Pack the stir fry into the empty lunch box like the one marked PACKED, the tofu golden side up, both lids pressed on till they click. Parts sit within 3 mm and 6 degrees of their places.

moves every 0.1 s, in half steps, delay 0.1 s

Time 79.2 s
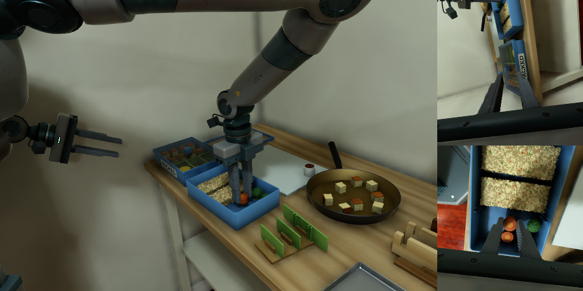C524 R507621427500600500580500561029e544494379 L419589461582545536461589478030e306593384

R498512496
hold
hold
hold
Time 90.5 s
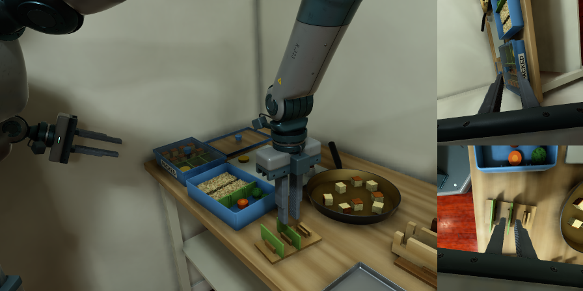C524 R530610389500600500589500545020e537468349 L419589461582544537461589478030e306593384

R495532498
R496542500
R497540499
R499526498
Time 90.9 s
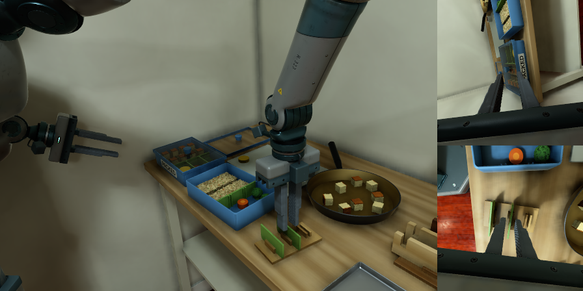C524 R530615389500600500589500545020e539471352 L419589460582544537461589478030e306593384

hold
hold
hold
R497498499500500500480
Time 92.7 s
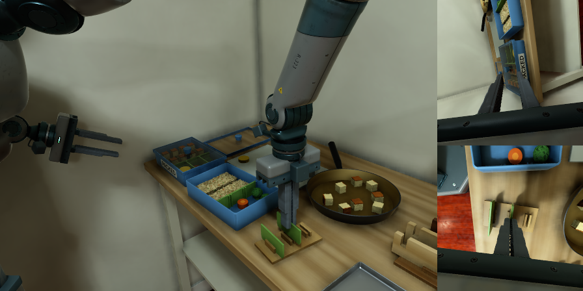C524 R530613390500600499589500545003e539470352 L419589461582544537461590478030e306593384

R487450584470488483500
R486456600464486480500
R487456606462488476500
R487454606462488476500
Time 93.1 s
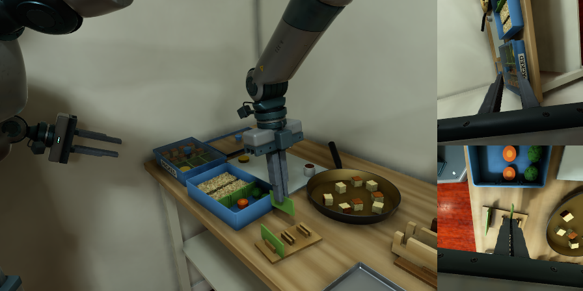C524 R528604403510598483586500551003e541475360 L419589460582544537461590478030e307593384

R486454604463488474500
R487462602465486474500
R488474595468488475500e487592644
R490502571475490481500
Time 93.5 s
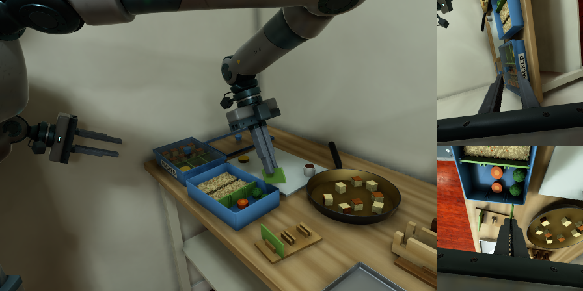C524 R526596422525589463582500557003e544493383 L419589461582544537461589478030e307593384

R494524543485494487500
R496526515
R499514503
hold
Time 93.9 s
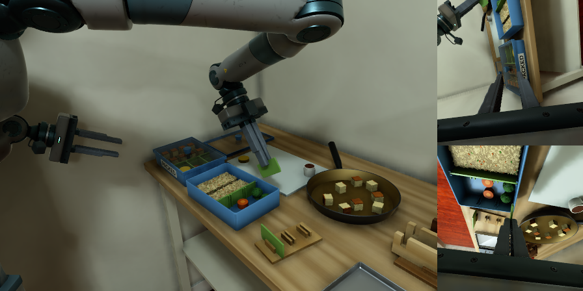C524 R525599432534582454580500560003e541504399 L419589461582545536461589478030e306593383

R496498497500500500500
R497498499
hold
hold
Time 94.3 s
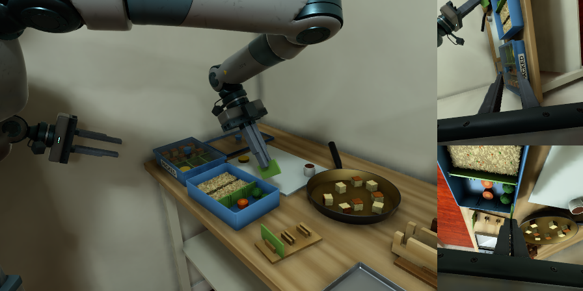C524 R525599432535582454580500560003e541504399 L419589460582544537461590478030e306593383

R499510498
R501524497
R501534497
R502534499
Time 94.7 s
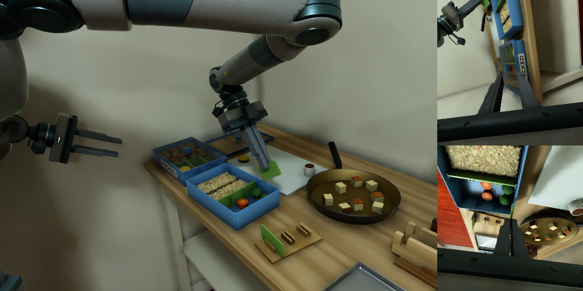C524 R525601432535582454580500560003e541505400 L419589461582544537461590478030e306593384

R500530500
R500524500
R497522499
R497520499
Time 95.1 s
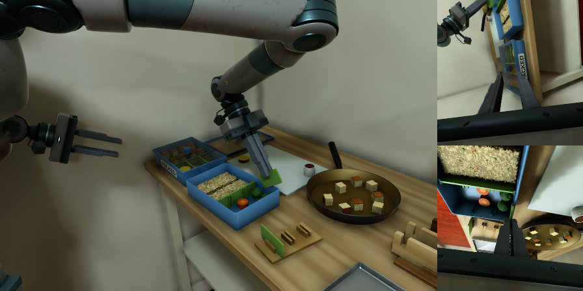C524 R525607432535582454580500560003e540508402 L419589461582544537461589478030e306593384

R497514499
hold
R495500503
R491498504
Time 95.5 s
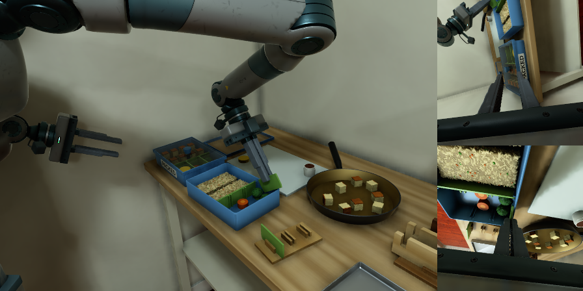C524 R525610432535582454580500560003e539509402 L419589461582544536461589478030e306593384

R490498507
R490496507
R489496505
R490496503
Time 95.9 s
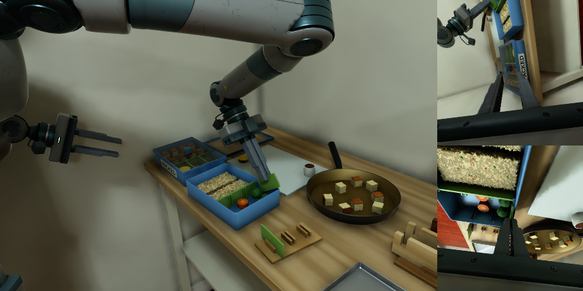C524 R524610434535582454580500560003e539510404 L419589461582544537461589478030e306593383

hold
R496498500
hold
hold
hold
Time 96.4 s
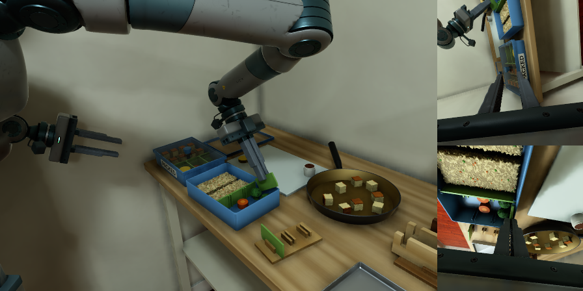C524 R523610434535582454580500560003e539510404 L419589461582544537461589478030e306593383

R500490496
R504482494
R505466493
R503450492
R498432492503500501500
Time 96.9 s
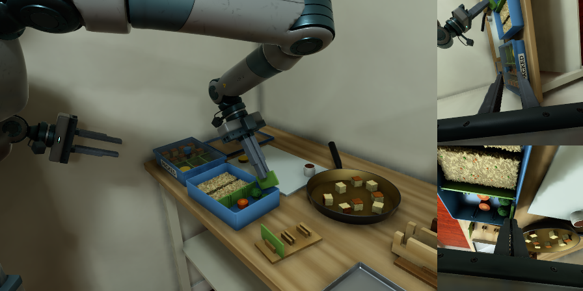C524 R524608434535582454580500561003e539509403 L419589461582544536461589478030e306593383

R493426490507500505500
R481448485525500519500
R468480475543502535500
R459512471557502544500
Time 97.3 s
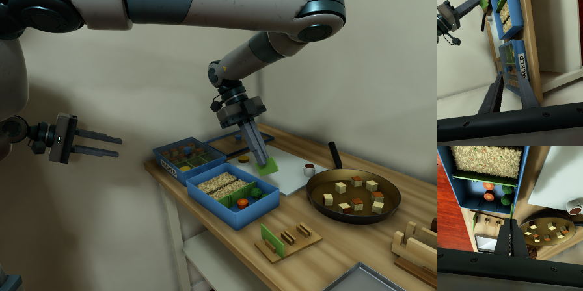C524 R523597433531586459579500561003e542501395 L419589461582544536461590478030e306593383

R457526472560500547500
R463536478552500539500
R472538487538500528500e496458431
R482530495522500518500
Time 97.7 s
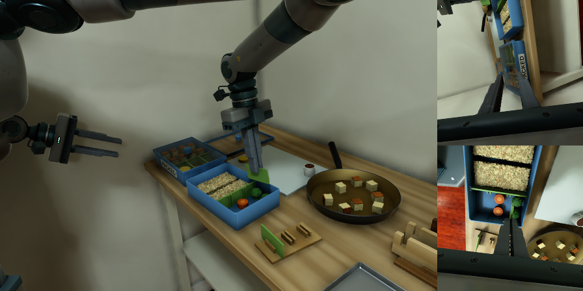C524 R517601428508599490580500560003e544485373 L419589460582544536461590478030e306593384

R492516497
hold
hold
hold
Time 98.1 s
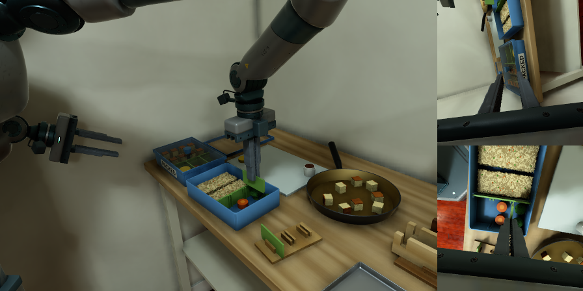C524 R515605427500600500580501560003e543483368 L419589461582544536461589478030e307594384

hold
hold
R499508498
R499520498
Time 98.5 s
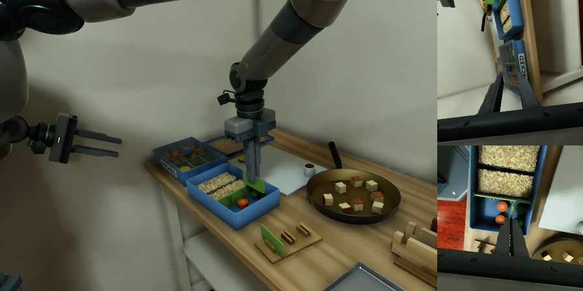C524 R515605427500600500580501560003e543483368 L419589461582544537461590478030e307594384

R496528497
R496532497
R499540498
R499548498
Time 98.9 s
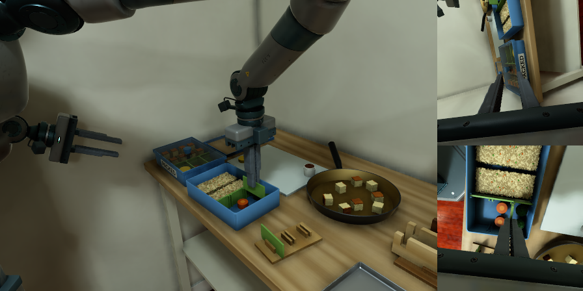C524 R515610427500600499580500560003e543485371 L419589461582544537461589478030e307594384

R499548498
R497542499
R497526499
hold
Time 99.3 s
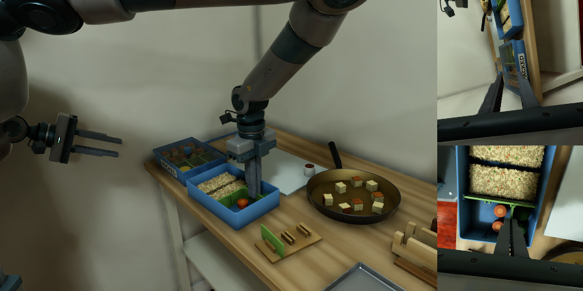C524 R515619427500600499580501560003e544490375 L419589461582544537461589478030e307594384

hold
hold
hold
R499502498500500500510
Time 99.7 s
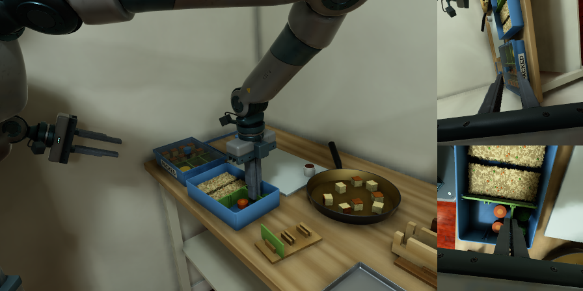C524 R515619427500600500580500560003e544490376 L419589460582544537461590478030e307594384

hold
hold
hold
R499496498
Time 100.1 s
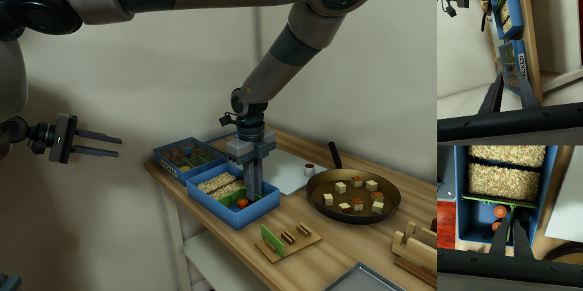C524 R515619427500600499580500560013e544491376 L419589461582544537461590478030e307594384

R499476498
R498452492
R501434460502504499500
R507432421502510499507
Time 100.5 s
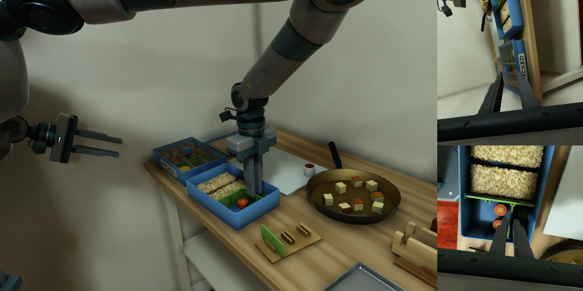C524 R515615426500600500580500560013e544489374 L420589461582545536461589478030e307594384

R512450381500514500500e483420408
R516472357500518500500e476422405
R517490345500518500500
R517498350500520500500
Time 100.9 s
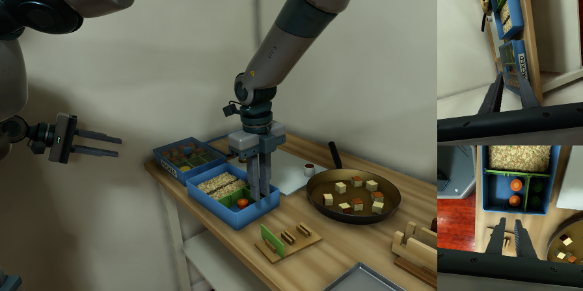C524 R517607406500600500585499553020e541475359 L419589460582544536461590478030e306593384

R510510378500516500500
R507518412498510501500
R503518452498506501500
R500510478
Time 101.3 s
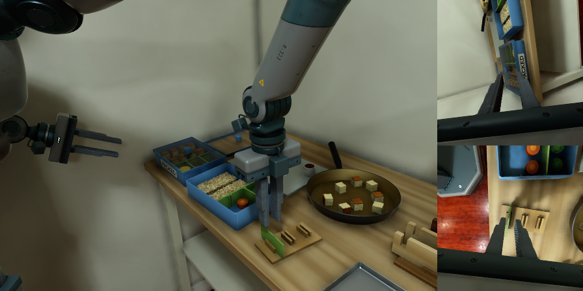C524 R520609386500600500589500546020e537467349 L419589460582544537461590478030e306593384

hold
hold
hold
R498516501
R498532501
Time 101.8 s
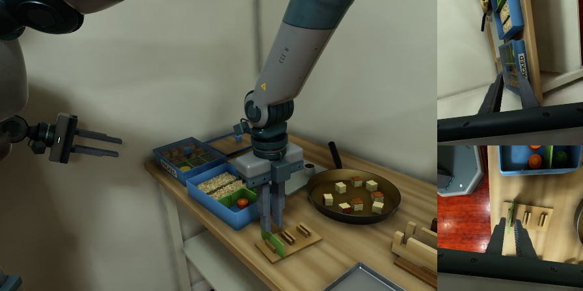C524 R520610384500600500590500545020e537467348 L419589461582544537461590478030e306593384

R500542500
R500540500
R499526498
hold
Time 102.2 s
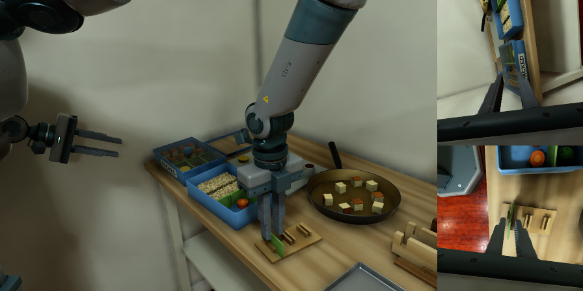C524 R520616384500600500590500545020e539473352 L419589461582545536461589478030e306593384

hold
hold
R498498501502500499480
hold
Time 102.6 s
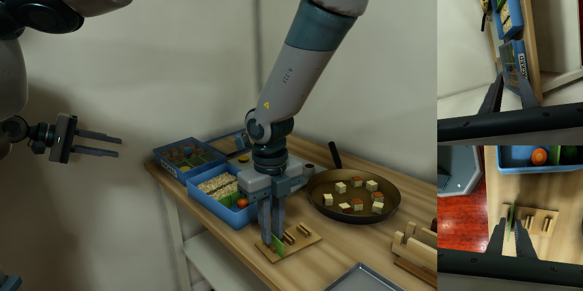C524 R520618384500600500589500545020e539474353 L419589460582544537461590478030e306593384

R497498499500500500500
hold
hold
hold
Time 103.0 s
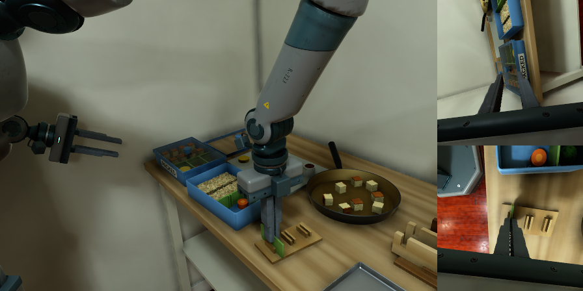C524 R520618384500600500589500545003e539474353 L419589461582544537461589478030e306593384

R499480498
R498460501
R494438510500498500500
R484430523500496500500
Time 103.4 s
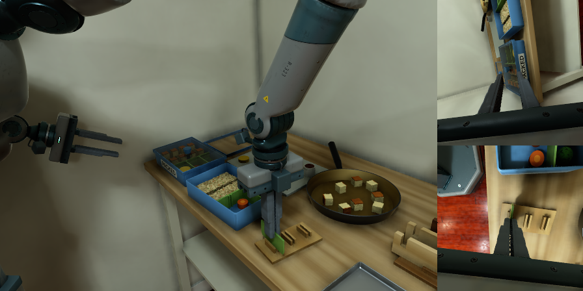C524 R520614385500600500589500545003e539472351 L419589461582544537461590478030e306593384

R472432553500492500500
R460444583500488500500
R450456608500482500500
R445468617500480500500e522550550
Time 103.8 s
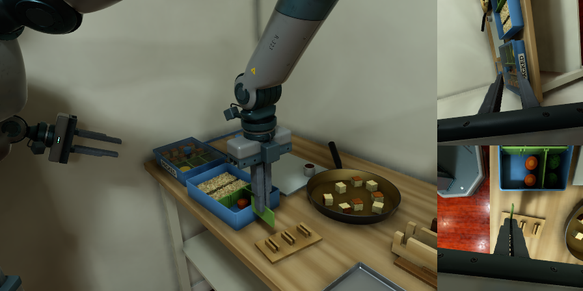C524 R515603395500600500587500549003e537466350 L419589460582544537461590478030e306593384

R447480616500482500500
R451494606502484499500
R464516577502488499500
R476532547
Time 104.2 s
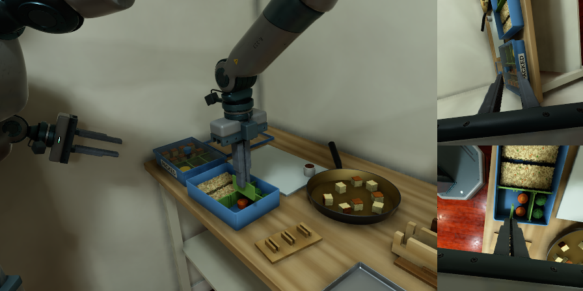C524 R506600415500600499581500559003e541476360 L419589461582544537461589478030e306593384

R489528519
R495514504500498500500
hold
hold
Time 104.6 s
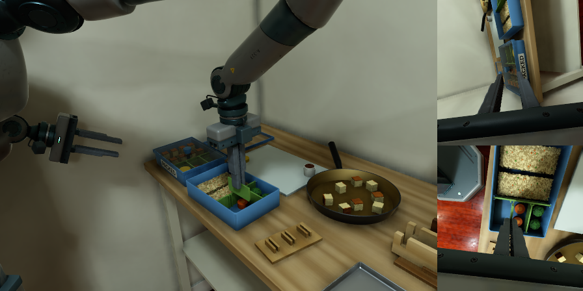C524 R505605419500600500580500561003e543482367 L419589461582544536461589478030e306593384

hold
hold
R496500500496500497500
R496500500492500493500
R495498503489500490500
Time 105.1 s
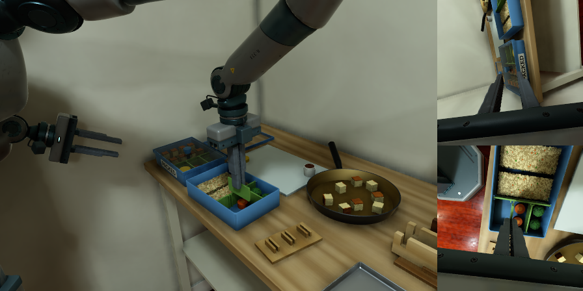C524 R505605419501600499579500561003e543483368 L419589461582544537461589478030e306593384

R495498503486500489500
R495498503486500489500
R495500503486500489500
R496506502489500492500
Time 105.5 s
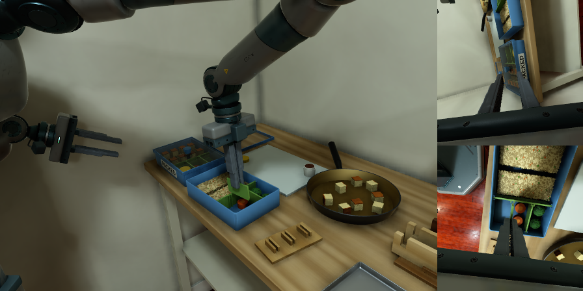C524 R504605420506599491579500561003e544488374 L419589461582544537461589478030e306593384

R496514500493500495500
R496522500
R496528497
R499538498
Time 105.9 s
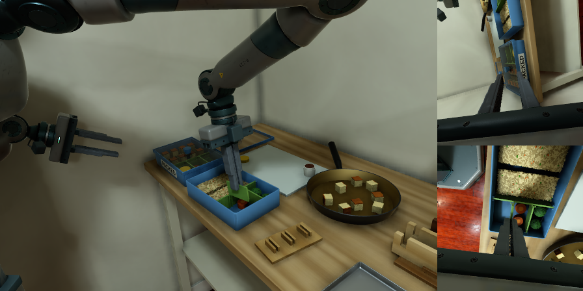C524 R503607420510598486580500561003e544492379 L419589461582544537461589478030e306593384

R499546498
R496546502
R495540503
R495526503
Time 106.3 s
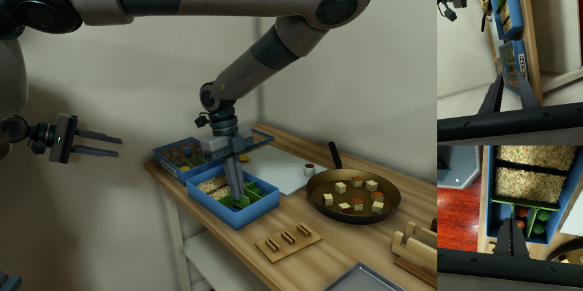C524 R504615420511598485580500561003e544496382 L419589460582544536461589478030e306593384

hold
hold
hold
R496500502
R497500499502498499510
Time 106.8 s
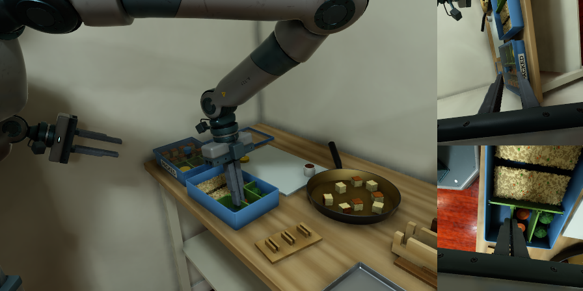C524 R504618419510598486580500560003e543498384 L419589460582544537461589478030e306593384

hold
R498500496
R498498496500500500500
hold
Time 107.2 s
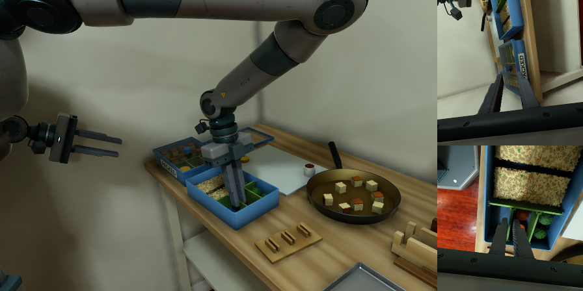C524 R504618420511598487579500561013e543498384 L419589461582544537461589478030e306593384

hold
hold
hold
R499474498
R498450501
